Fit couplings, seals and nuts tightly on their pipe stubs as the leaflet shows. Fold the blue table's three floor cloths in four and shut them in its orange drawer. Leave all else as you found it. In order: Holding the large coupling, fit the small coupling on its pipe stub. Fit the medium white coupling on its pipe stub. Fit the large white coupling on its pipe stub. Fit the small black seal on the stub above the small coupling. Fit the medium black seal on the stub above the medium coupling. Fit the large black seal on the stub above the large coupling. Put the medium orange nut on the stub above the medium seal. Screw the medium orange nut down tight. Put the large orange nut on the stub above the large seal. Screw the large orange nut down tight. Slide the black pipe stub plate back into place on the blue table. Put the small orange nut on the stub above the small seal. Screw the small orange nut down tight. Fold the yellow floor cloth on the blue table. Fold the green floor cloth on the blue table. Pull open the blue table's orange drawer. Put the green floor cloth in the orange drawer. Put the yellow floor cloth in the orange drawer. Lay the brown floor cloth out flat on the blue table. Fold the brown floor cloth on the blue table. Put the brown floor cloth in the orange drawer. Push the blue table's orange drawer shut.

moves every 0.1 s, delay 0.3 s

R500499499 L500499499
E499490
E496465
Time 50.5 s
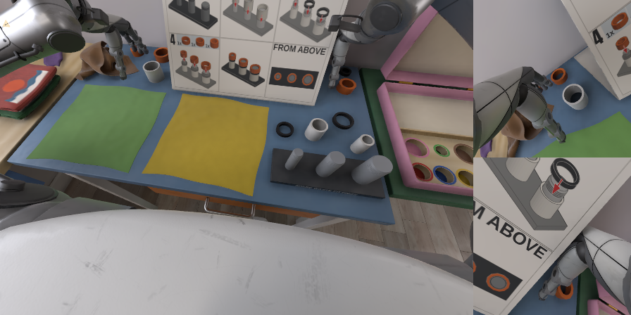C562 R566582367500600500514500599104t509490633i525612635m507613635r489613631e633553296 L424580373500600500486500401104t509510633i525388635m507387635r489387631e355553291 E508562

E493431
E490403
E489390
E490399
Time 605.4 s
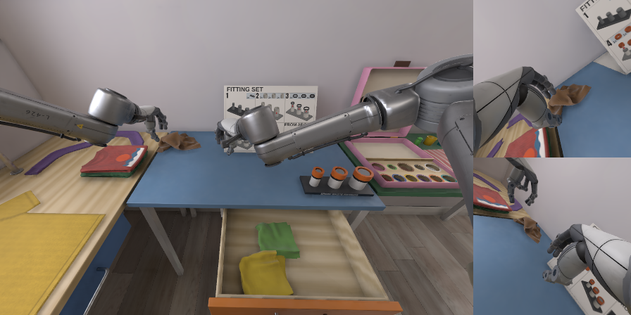C538 R491587379484594530454467582040t514523634i526579636m507579635r489543571e593523324 L427584400501596527497527404048t513481634i525417635m507417635r489457572e380500294 E500538

R546492488506505502500 L527512522496486499500e531523534
R546492489505505503500 L526513522496486499500e532525532
R546492489505506503500 L526514522496486499500e538523531
R542492490505506502500 L526515521495486499500e545519528
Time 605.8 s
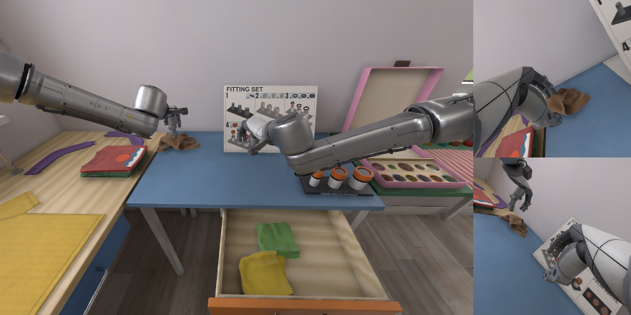C538 R510582375483591539462458582040t514523634i526579636m507579635r489543571e610525315 L438588411497598521518521404048t513481634i525417635m507417635r489457572e394505309 E500538

R526495493 L526514521495486498500
R509499497501501500500 L523513519496487498500
R500499500500500500500 L514509511498492499500
L505504503
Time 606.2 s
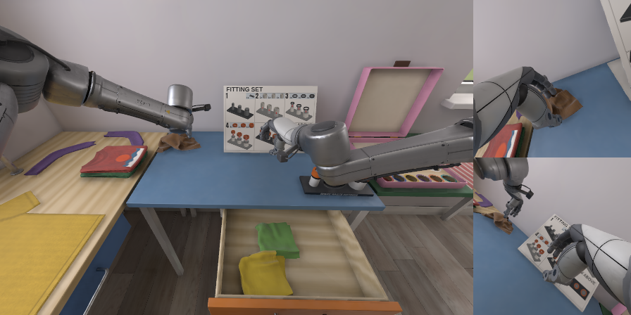C538 R528579371483587547471450582040t514523634i526579636m507579635r489543571e625527303 L448595420495599512537513408048t513481634i525417635m507417635r489457572e409512321 E500538

R499498498 L500500499501499500500
hold
hold
hold
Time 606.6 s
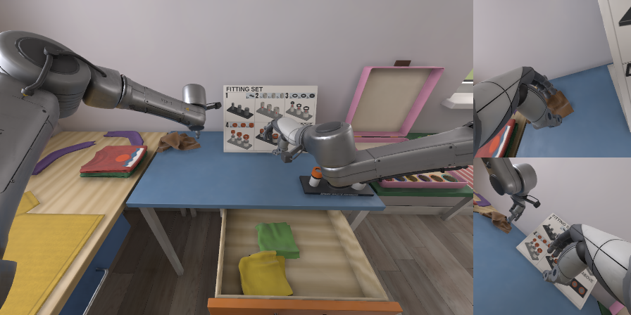C538 R528579371483587547471450582040t514523634i526579636m507579635r489543571e627528300 L453598424495599509546510412048t513481634i525417635m507417635r489457572e420517326 E500538

R498500500 L500500499
hold
hold
L499501500
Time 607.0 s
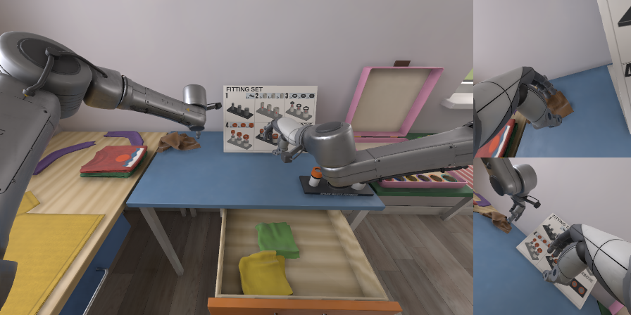C538 R528579371483587547471450582040t514523634i526579636m507579635r489543571e627528300 L453598424495599509546510412048t513481634i525417635m507417635r489457572e420517326 E500538

L496508505499499499500
L492516510497498498500
L490520513497498498500
L490520513497498498500
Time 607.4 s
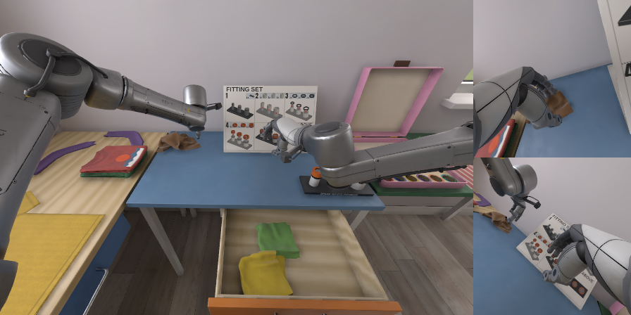C538 R528579371483587547471450582040t514523634i526579636m507579635r489543571e627528301 L453598425495599509546510412048t513481634i525417635m507417635r489457572e420518327 E500538

L490520513498498498500
L490520512498498499500
L493517508499498499500e512521506
L496514505e511515504
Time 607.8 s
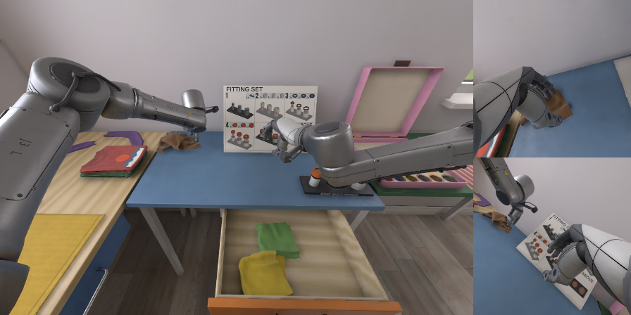C538 R528579371483587547471450582040t514523634i526579636m507579635r489543571e627528301 L450607430498600504549504413048t513481634i525417635m507417635r489457572e422526329 E500538

L497510502e507514504
L498510500e505513503
L499508499
L499506499
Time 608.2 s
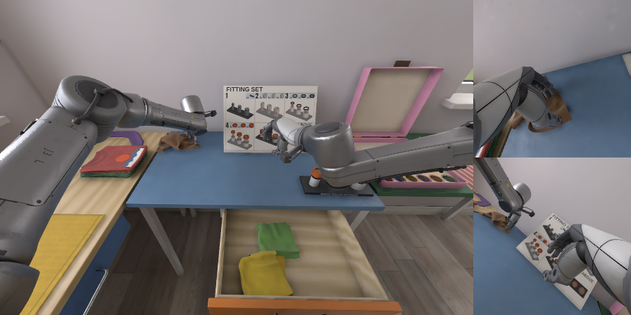C538 R528579371483587547471450582040t514523634i526579636m507579635r489543571e627528301 L447614434499600502551502414048t513481634i525417635m507417635r489457572e426533332 E500538

L499505499500500500500
L500504499
hold
Lt500499500
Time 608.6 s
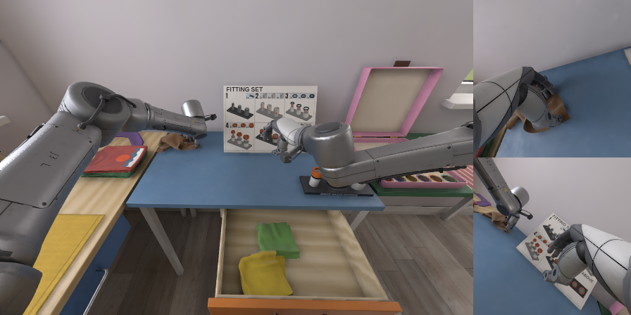C538 R528579371483587547471450582040t514523634i526579636m507579635r489543571e627528301 L447618434499600502551502414048t513481634i525417635m507417635r489457572e427536332 E500538

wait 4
Lt500495499i500502500m500502499r500500499
Lt500493499r500500497
Lt500494499m500502500r500500497
Lt500496500i500502500m500502500r500500497
Lt500497500m500502500r500500497
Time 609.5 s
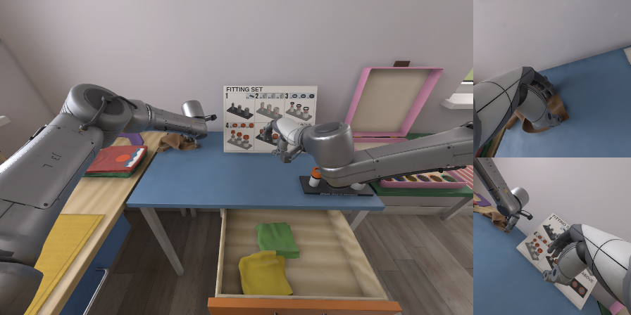C538 R528579371483587547471450582040t514523634i526579636m507579635r489543571e627528301 L447618434499600502551502414045t514479634i525418635m507418635r489456571e427537332 E500538

Lt500497500i500502500m500502500r500500497
Lt500497500i500502500m500502500r500499497
Lt500497500m500502500
Lt500497500i500502500m500502500r500499498
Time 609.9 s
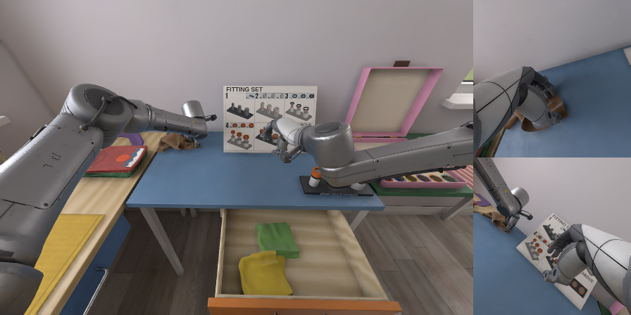C538 R528579371483587547471450582040t514523634i526579636m507579635r489543571e627528301 L447618434499600502551502414039t514475633i525420635m507421634r489456567e427537332 E500538

Lt500497500
Lt500497500i500502500m500502500
Lt500497500i500502500
Lt500497500i500502500m500502500
Lt500497499i500502500m500502500
Lt500497499i500502500
Lt500497500m500502500
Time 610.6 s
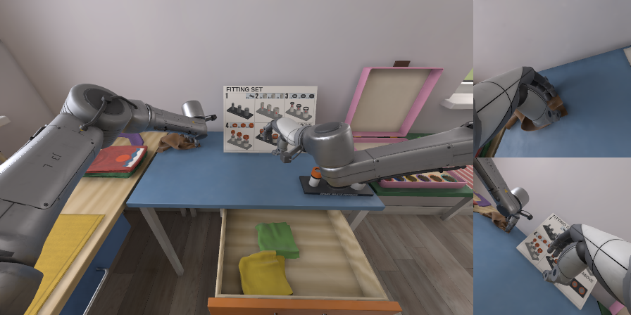C538 R528579371483587547471450582040t514523634i526579636m507579635r489543571e627528301 L447618434499600502551502414030t515471634i525425635m507425634r489455563e427537332 E500538

Lt500498500
Lt500498500i500501500
Lt500498500i500502500m500501500
Lt500498500
Lt500498500i500502500m500501500
Lt500498500i500502500m500502500
hold
L499501498t500498500i500502500m500502500
Lt500498500
Lt500494498i500504499m500503499
Lt500493498i499505499m500504499r500499498
